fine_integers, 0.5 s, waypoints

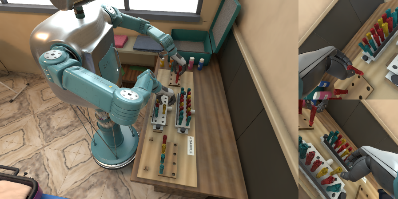R 438 -51 951, 0 0 -100, 97 22 0, 31, tips 15 24 124, 21 70 125, 4 70 126. L 494 221 960, 0 0 -100, -98 19 0, 13, tips 16 -32 124, 22 -61 125, 4 -59 126. Base. Camera 454 -644 1628, -12 66 -74, 98 17 -1
43803,-5102,95139,-19567,-24560,23,3059,1477,2422,12430,2111,6968,12529,389,6994,12556,49445,22070,96048,19935,-24250,16,1285,1598,-3244,12432,2151,-6132,12477,431,-5927,12558,0,0,0

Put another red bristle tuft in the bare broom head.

44983,-16233,95255,-19573,-24529,48,3165,1489,2425,12431,2107,7000,12528,392,6993,12555,46490,10228,96504,19926,-24248,2,0,1647,-4945,11882,2015,-5117,12130,397,-5102,12175,-3,6,0
